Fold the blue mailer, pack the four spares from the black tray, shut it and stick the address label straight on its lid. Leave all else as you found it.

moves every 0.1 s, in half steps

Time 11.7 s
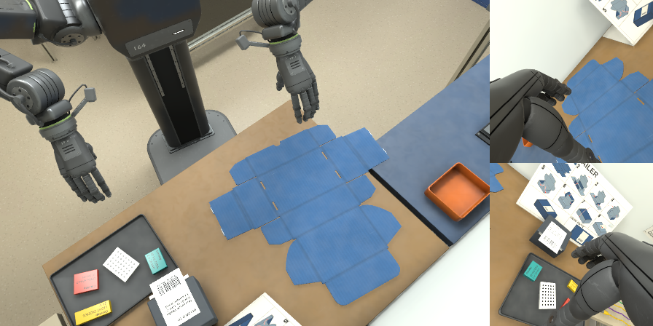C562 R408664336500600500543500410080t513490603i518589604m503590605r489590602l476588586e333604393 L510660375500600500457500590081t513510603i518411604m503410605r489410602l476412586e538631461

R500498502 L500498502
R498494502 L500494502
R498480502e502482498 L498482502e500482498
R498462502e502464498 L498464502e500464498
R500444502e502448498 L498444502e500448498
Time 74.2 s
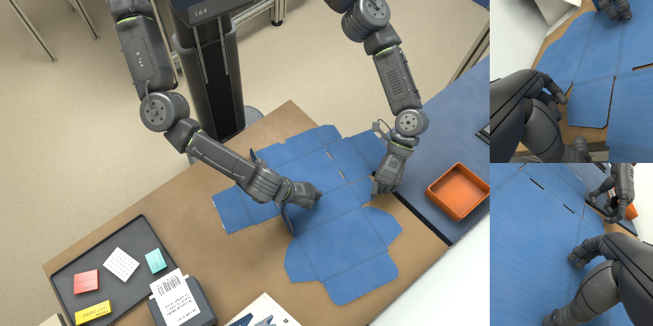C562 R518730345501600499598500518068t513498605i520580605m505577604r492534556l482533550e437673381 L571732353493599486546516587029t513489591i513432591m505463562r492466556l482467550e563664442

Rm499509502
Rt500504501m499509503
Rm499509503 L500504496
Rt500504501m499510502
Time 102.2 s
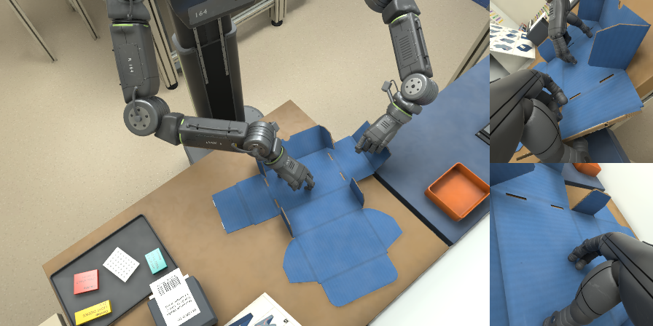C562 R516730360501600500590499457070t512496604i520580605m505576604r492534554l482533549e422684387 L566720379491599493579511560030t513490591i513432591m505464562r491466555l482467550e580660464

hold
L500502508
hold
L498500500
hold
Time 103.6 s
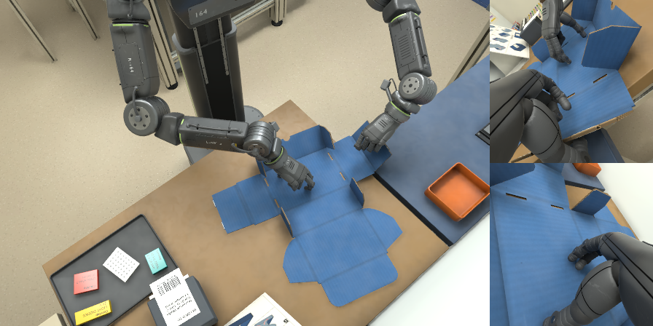C562 R516730360501600499590499457070t512496604i520580605m505576604r492534554l482533549e422684387 L566721381493600495580509559024t513489591i514443591m505464562r491466555l482467550e580659464

Li500505500
Li501505500
Li501505500
Li501505500
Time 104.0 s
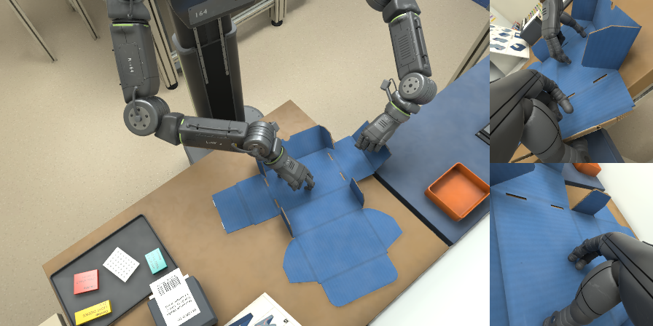C562 R516730360501600499590499457070t512496604i520580605m505576604r492534554l482533549e422684387 L566721381493600495580509559021t513489591i515448592m505464562r491466555l482467550e580659464

Li500505500
Li500505500
Li500505500
Li501505500
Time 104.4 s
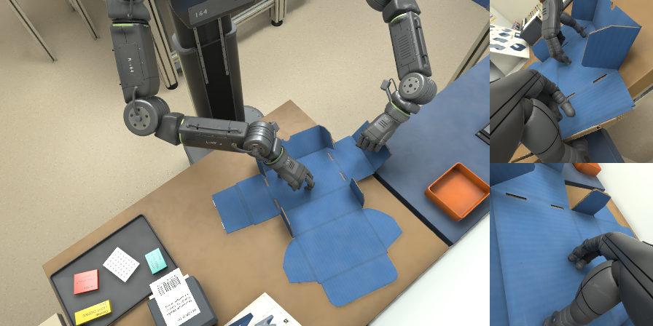C562 R516730360501600499590499457070t512496604i520580605m505576604r492534554l482533549e422684387 L566721381493600495580509559018t513489591i515453592m505464562r491466555l482467550e580659464

Li501505499
Lt501494499i501504497l500500499
Lt501487498i502508494m500500498r500500498l500500498
Lt502482495i503512491m501500497l501500498
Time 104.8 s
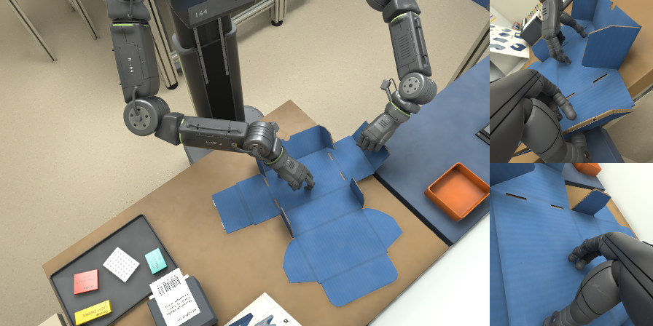C562 R516730360501600499590499457070t512496604i520580605m505576604r492534554l482533549e422684387 L566721381493600495580509559007t513482590i517460588m505464561r491466555l482467549e580659464

Lt501484496r500500497l501500498
Lt501486496i502511494m500500497l501499498
Lt502484494i502509496m500500497r500500498
Li502510495r500500498l500500498
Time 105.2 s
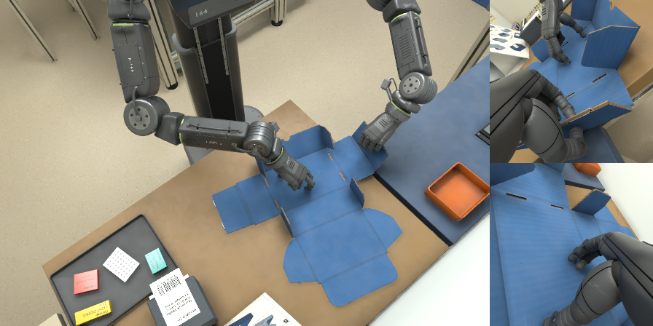C562 R516730360501600499590499457070t511496604i520580605m505576604r492534554l482533549e422684387 L566721381493600495580509559000t513476592i518465587m505464557r491466553l483466547e580659464

L498502496500500500500t503484491i503510493m500500497r500500498l500500498
Lt503484490i503510491r500500498
Lm500500498r500500498l500500498
hold
Lm500499498r500500498l500500498
hold
L496498494
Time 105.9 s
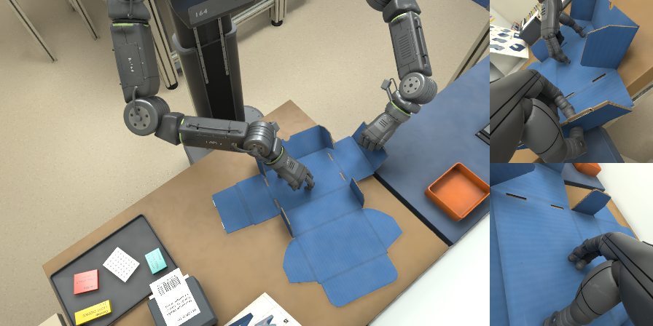C562 R516730360501600499590499457070t511496604i520580605m505576604r492534554l482533549e422684387 L566721381493600495581508559000t513476592i517465588m506463553r491465551l482466544e580659464

L494492494
L490484492m500499500r500500498l500499499
L486472491e506482500
L482462489
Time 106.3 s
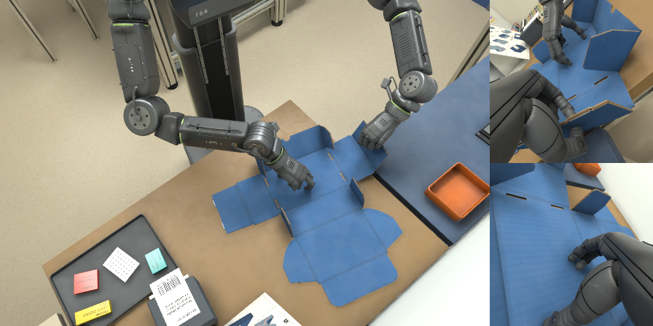C562 R516730360501600499590499457070t511496604i520580605m505576604r492534554l482533549e422684387 L565719381493600495581508558000t513476592i517465588m506462553r491464551l482466543e580658464

L475454487
L467448483r500500498l500499500
L457448480
L449448476
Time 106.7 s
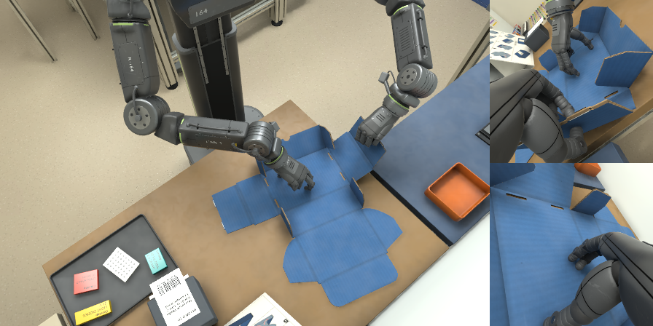C562 R516730360501600499590499457070t511496604i520580605m505576604r492534554l482533549e422684387 L561711379494600495581508558000t513476592i517465588m506462553r491463551l482465543e582654464

L445458474
L447468474
L461480480
L480490489
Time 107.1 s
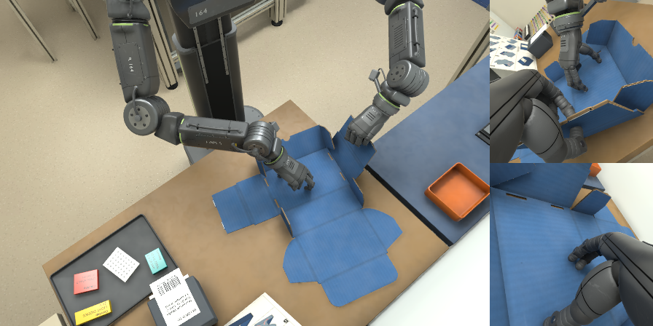C562 R516730360501600499590499457070t511496604i520580605m505576604r492534554l482533549e422684387 L553705376494600495581508558000t513476592i517465588m506462553r491463550l481465543e581653462

L512506502
L541520512e505504516
L557534520e505508520
L557542520e503510518
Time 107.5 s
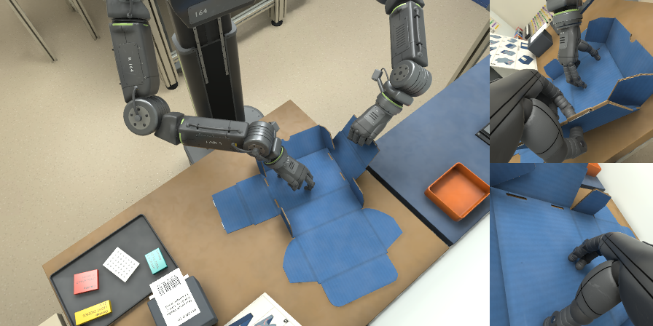C562 R516730360501600499590499457070t511496604i520581605m505576604r492534554l482533549e422684387 L557707378493600495581509559000t513476592i517464588m506462553r491463550l481465543e582653463

L541534512
L520522505
Lt503485489i503510492r500500498
L502504498
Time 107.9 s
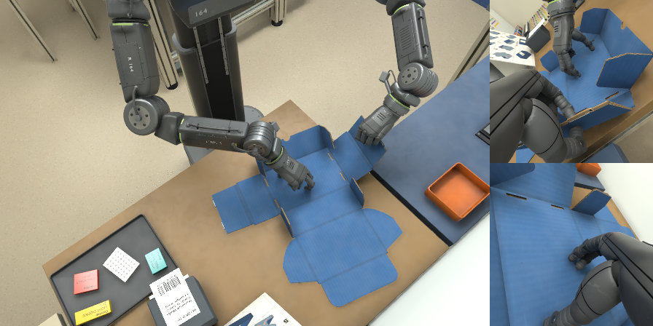C562 R516730360501600499590499457070t511496604i520580605m505576604r492534554l482533549e422684387 L562711380493600495581509559000t513476592i517464588m506462553r491463549l481465543e582654465

hold
hold
Lt501492496i501506496
Lt500501500i500501500r500500501
Li500499500
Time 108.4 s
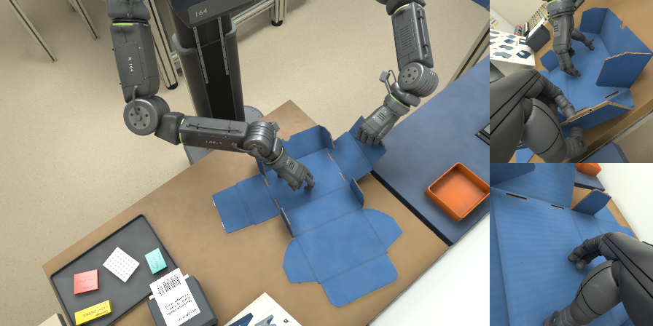C562 R516730360501600499590499457070t511496604i520580605m505576604r492534554l482533549e422684387 L562711380493600495581509559001t513476593i517464588m506462553r491463548l481465543e582654465

Lt501502499
Lt501502499i500498501
Lt500503499i499497501
Lt500507500i498487503m500501503r500502502l501502502
Lt499511498i497480502m500502506l500501502
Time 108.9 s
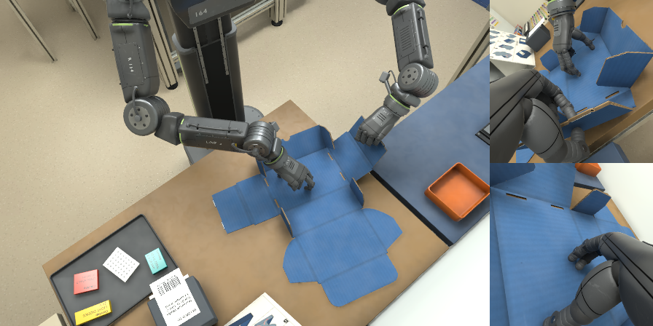C562 R516730360501600499590499457070t512496604i520580605m505576604r492534554l482533549e422684387 L562711379493600495580509559008t514481592i517459589m506462553r492463549l482465543e582655465

Lt499512500i497476502m500501506r500503504l500502504
Lt499512504i497480501r500501504
Lm500500504r500501504
Lt500503502i499494500r500500502l501500501
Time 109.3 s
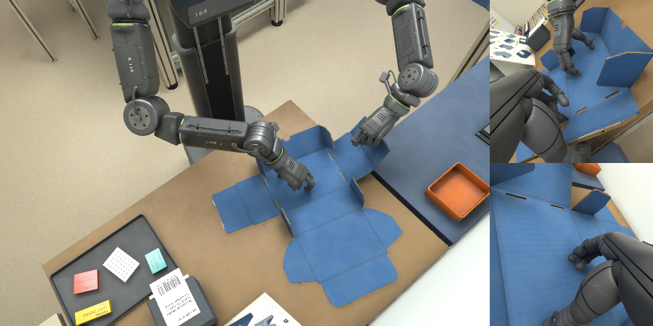C562 R516730360501600499590499457070t512496604i520580605m505576604r492534554l482533549e422684387 L562711379493600495580509559034t513495595i513434592m506463560r492466554l481467547e582655465

L502494500t500498498r500500501l501500501
L506480502t500496496r500500501
L514466503498500502500l500500501
L518454505496500504500l500500501
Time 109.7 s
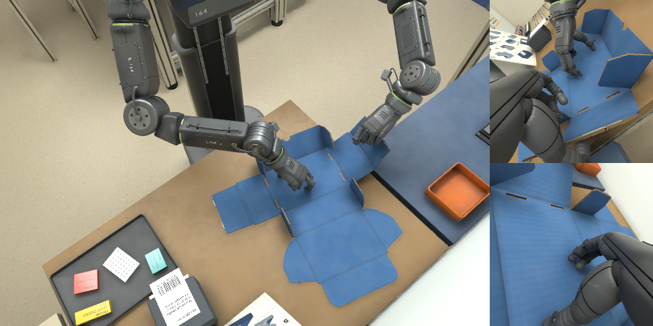C562 R516730360501600499590499457070t512496604i520580605m505576604r492534554l482533549e422684387 L563709380493600495580509559032t513492592i513432591m506464562r492466555l482467548e582654465

L524456505490498510500l500500501
L530466507483494521500t500499499l500500502
L534476507477490531500t500498499
L538482506473488535500
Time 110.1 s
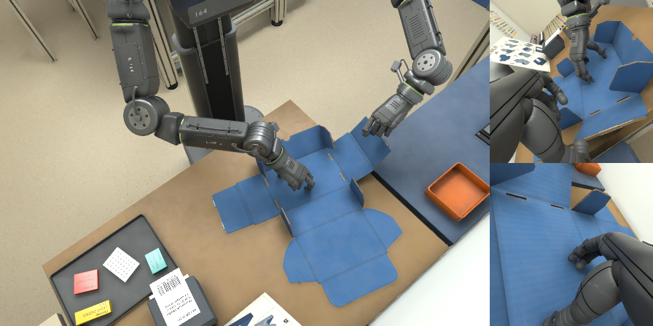C562 R516730360501600500590499457070t512496604i520580605m505576604r492534554l482533549e422684387 L567702381484598487577521560031t513491591i513432591m506464562r492466556l482467550e584654470

L538484506472488537500
L538486504470488537500
L532490505473490531500
hold
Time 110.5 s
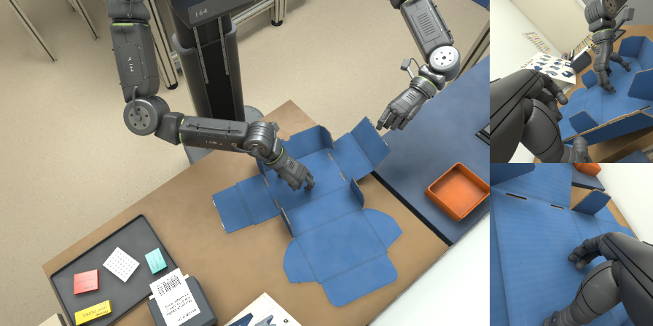C562 R516730360501600499590499457070t512496604i520580605m505576604r492534554l482533549e422684387 L573699381466589470567546559029t513490591i513432591m506464562r492466556l482467550e583659474

hold
hold
hold
L491490466501504486500t500498500i500503500e501482472
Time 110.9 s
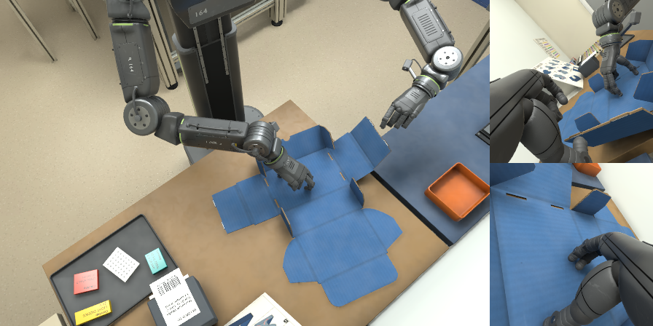C562 R516730360501600499590499457070t512496604i520580605m505576604r492534554l482533549e422684387 L574699382463587466564550558029t513490591i513432591m506464562r492466556l482467550e583660475

L479484435505506470500t501495500i501505500
L468486405504508458500
L460498394506508454500t501495500i501504500
L454520392504508454500
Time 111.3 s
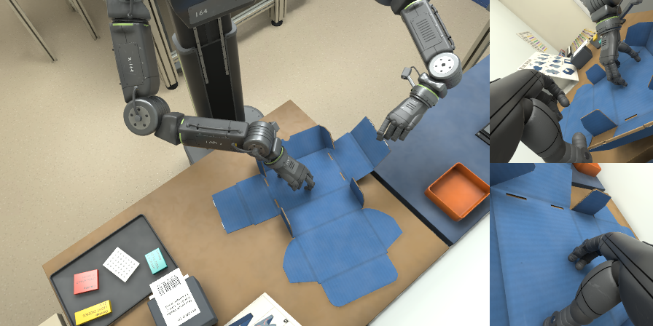C562 R516730360501600499590499457070t512496604i520580605m505576604r492534554l482533549e422684387 L571698370478593470575536556022t513485591i514437592m506464562r492466556l482467550e581656464

L448542392502506454500t500497499i501505498r500500499l500500499
L442562394500506456500t500502500i500501500r500501500l501500500
L442572398500504458500t500500499i500503500r500501500
L448578414501504464500t501492498i501508498m500500498r500500498l500500499
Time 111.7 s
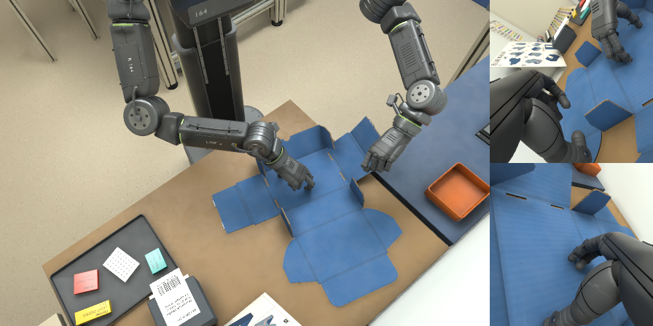C562 R516730360501600499590499457070t512496604i520580605m505576604r492534554l482533549e422684387 L563706353500596471583516553020t514484590i514440591m506464562r492467555l482467550e572656447

L459582434501502472500t500499500i499499500m500500501r500499500l500501500
L474582461499502482500l500500501
L487576481r500500501l500500501
L496554494
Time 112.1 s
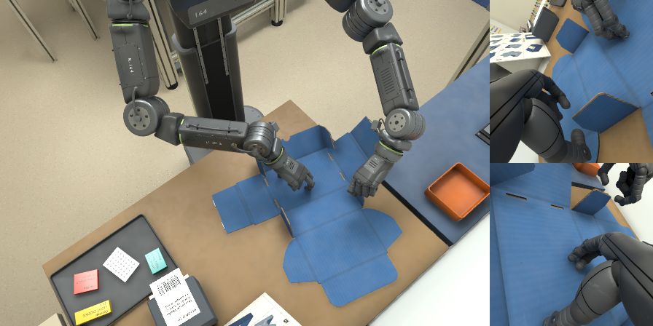C562 R516730360501600500590499457070t512496604i520580605m505576604r492534554l482533549e422684387 L558719344511595471585506552018t514482590i514439591m506464563r492466555l482467550e561659436

L500530498
hold
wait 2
Lt500498500i500502500
Lt501495500i501505500
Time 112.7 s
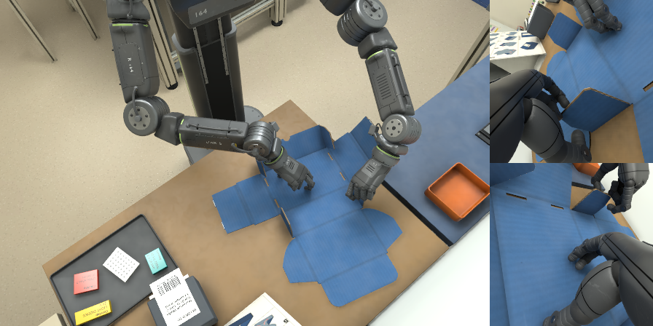C562 R516730360501600500590499457070t512496604i520581605m505576604r492534554l482533549e422684387 L558722344512595471585506552019t514483590i514439591m506464562r492466555l482467550e559661435

hold
Li501505500
Lt500498500i500504500
Li500504500
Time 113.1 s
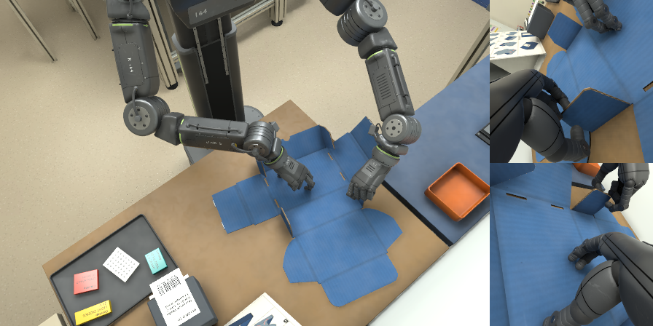C562 R516730360501600500590499457070t512496604i520581605m505576604r492534554l482533549e422684387 L558722344512595471585505552011t514478590i515445591m506464562r492466555l482467550e559661435

Lt500498500i500504500
Lt500497500i500504500
Lt500496500i500504500
Lt500496500i500504500
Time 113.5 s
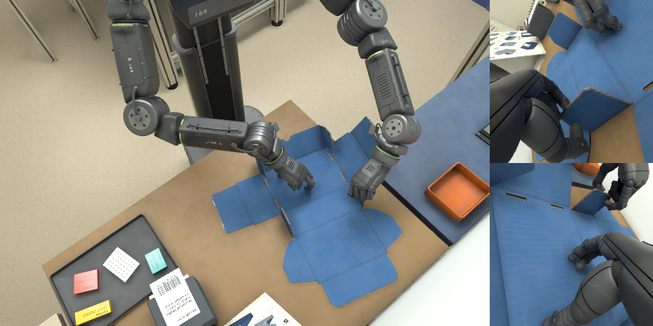C562 R516730360501600500590499457070t512496604i520581605m505576604r492534554l482533549e422684387 L558722344512595471585505552006t514475590i515449591m506464562r492466555l482467550e559661435

Li500504500
Lt500497500i500505500
Li500499500
Lt500497500
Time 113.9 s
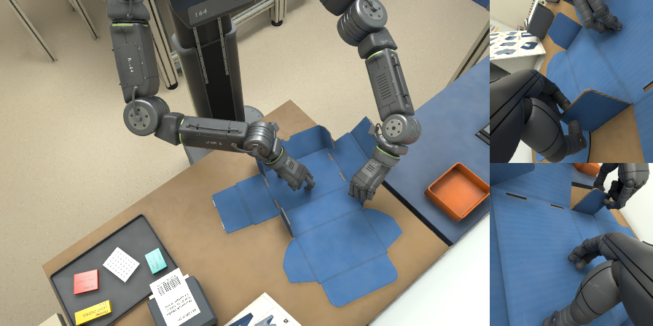C562 R516730360501600500590499457070t512496604i520581605m505576604r492534554l482533549e422684387 L558722344512595471585506552001t514472590i515453592m506464562r492466555l482467550e559661435

Lt500496500i500498500
Lt500496500
Lt500496500
Lt500496500
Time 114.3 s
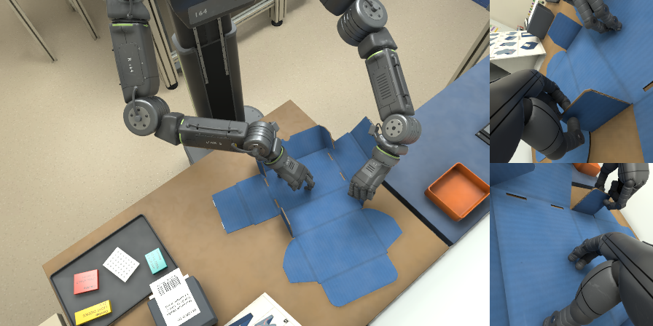C562 R516730360501600500590499457070t512496604i520581605m505576604r492534554l482533549e422684387 L558722344512595471585505552000t514467590i515451592m506464562r492466555l482467550e559661435

Lt500496500
Lt500501500i500501500
Lt501497497i501506497m500500499r500500499l500500499
Lt502490493i502512493m500500498r500500498l501500498
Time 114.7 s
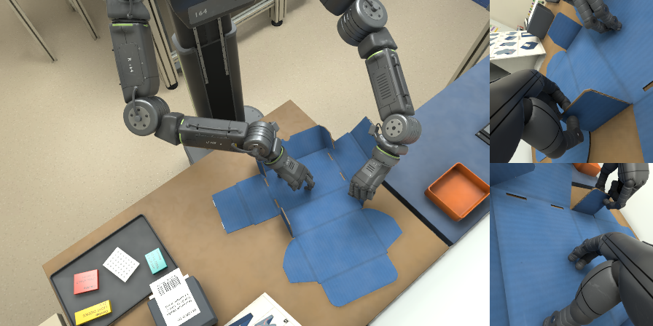C562 R516730360501600500590499457070t512496604i520581605m505576604r492534554l482533549e422684387 L558722344512595471585505552000t515466590i516453591m506464561r492466555l482467550e559661435

Lt503483488i503516488m500500497r500500497
Lt503485490i503514490m500500497l501500498
Lt503484489i501515489r500500498l501500498
Lm500500497r500500498
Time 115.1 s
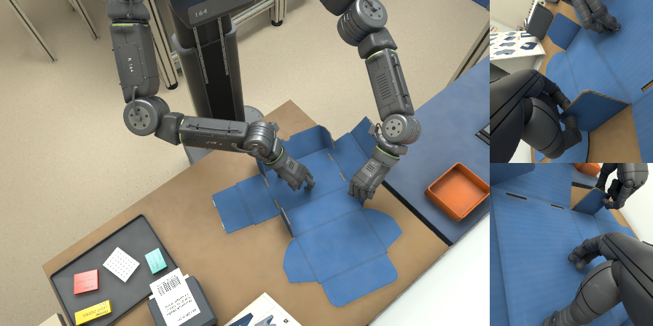C562 R516730360501600499590499457070t512496604i520581605m505577604r492534554l482533549e422684387 L558723344512595471585505552000t513465589i516453591m506464558r492466552l483467547e559661435

Lt505484488r500500498l500500498
Lm500500497r500500498l500500498
L498498500
L496492506498500498500m500500498r500500498l500500498e525492515
L493486514496500498500
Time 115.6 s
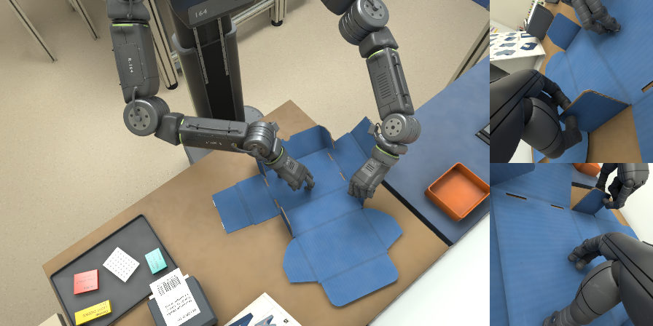C562 R516730360501600500590499457070t512496604i520580605m505576604r492534554l482533549e422684387 L558722345512595470585505552000t513465590i516453591m506464555r492467549l482467545e560661436

L489480524494500496500
L483478535492500496500m500499498r500499499l500499499
L482478543492502496500
L478482549490502496500t505482487i504517488
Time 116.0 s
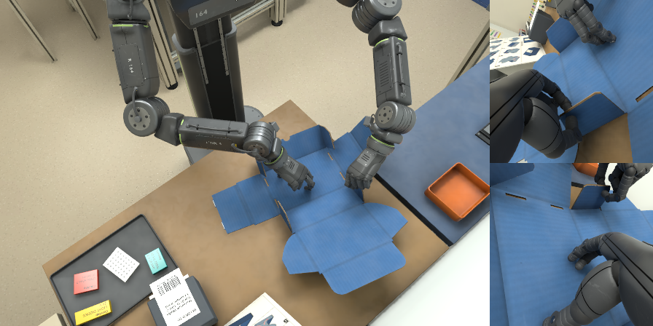C562 R516730360501600500591499458070t512496604i520580605m505576604r492534554l482533549e421684387 L556718350515593466586505551000t514465590i516453591m506463553r492466548l482466544e569659444

L476488553490502496500
L474496555490502496500r499499499l500499499
L474504555492502496500
L474514553492502496500
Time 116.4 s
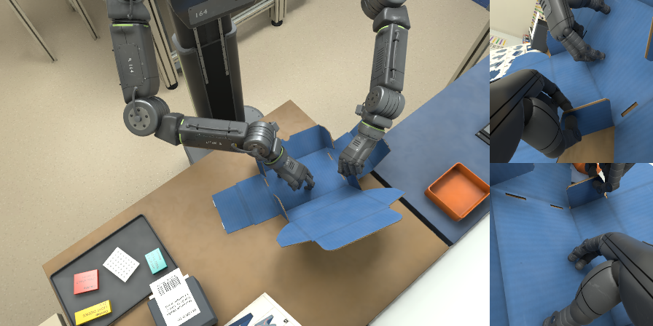C562 R516730360501600500591499458070t512496604i520580605m505576604r492534554l482533549e421684387 L552717358517590460586506550000t513464590i515453592m506463553r491465547l482465543e576658454

L476522551492504496500
L478528547492504496500i505518486r500499499
L482530539492502496500e513502533
L485528529494502496500
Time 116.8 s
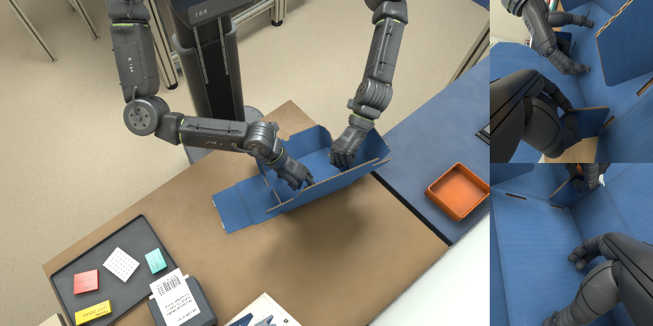C562 R516730360501600499591499458070t511496604i520580605m505576604r492534554l482533549e422684387 L549720365518587455587507549000t513464589i515453592m506463553r491464547l482465543e579659461

L491522518
L494516510
hold
hold
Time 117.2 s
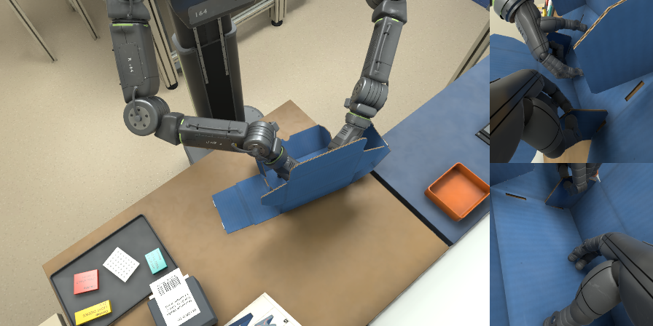C562 R516730360501600500591499458070t511496604i520580605m505576604r492534554l482533549e422684387 L548722367519586453587507548000t514464589i515453592m506463553r491464547l482465543e580659463

Lt505483489
hold
hold
R494516500t501506501i500495500m500500501 L496508498
R494498500t502519502i499488501m500494501r500500499l500500499 L494508496
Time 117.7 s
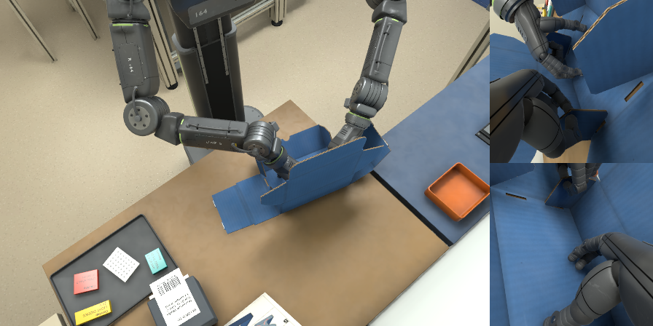C562 R515730360500600500591499457069t511496604i520580605m505577604r492534554l482533549e422684387 L548722367518587453587508548000t514464589i515453592m506463553r491464547l482465543e580659463

R494460500t502534499i499481500m500486500r500500498l500500498
R494416500t503545494i499476499m500480498
R496378500500498500500t503537489i499481497m500482496r500500498l501501498
R490368504498492498500t503528487i499480495m499480495r500500498l501501498
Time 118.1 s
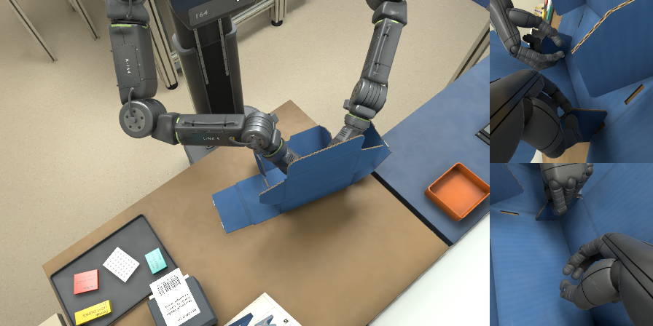C562 R515717360500600500591500458002t515541599i519554604m505557602r492534552l482534547e420682385 L548722366518587454587507548000t514464589i515453592m506463553r491464547l482465543e580659463

R486400507496486496500t498480504i501505501m500503503r500500502l500500501
Rr500500502
Li505519485
R496494500500498498500r500500502l500500501
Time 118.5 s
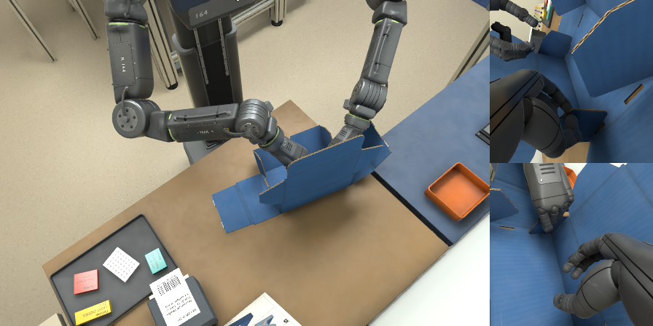C562 R513708360502600498593497463029t512519604i520561605m505561605r492534553l482533548e418678382 L548722366519587454587507548000t514464589i515453592m506463553r491464547l482465543e580659463

Rl500500501
Rl500500501
Rr500500501 L498498502500500500500
hold
Rl501500501
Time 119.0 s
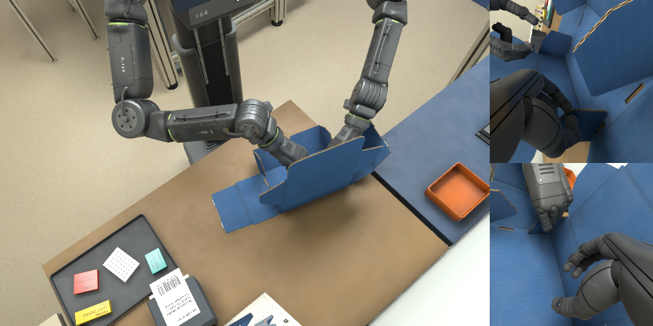C562 R513708360503600498593497463032t512517605i520561605m505562605r492534555l482533549e418678382 L548722366518587453587508548000t514464589i515453592m506463553r491464547l482465543e580659463

R498498502
hold
hold
R490498504498492496500 L498504502t505483490i505519484
R478496507494480492500 L498506500
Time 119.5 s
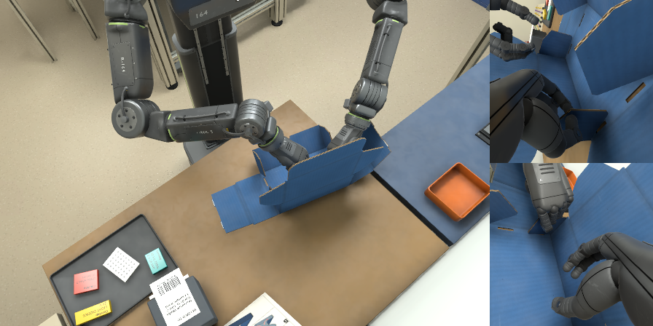C562 R513707360503600498593496464032t512517605i520561605m505562605r492534555l482533550e417678382 L548722366518587453587508548000t514464589i515453592m506463553r491464547l482465543e580659463

R466494507491470486500 L498508500502500498500
R460494510489464484500
R458496508489460482500
R458496508487458483500 L500506500
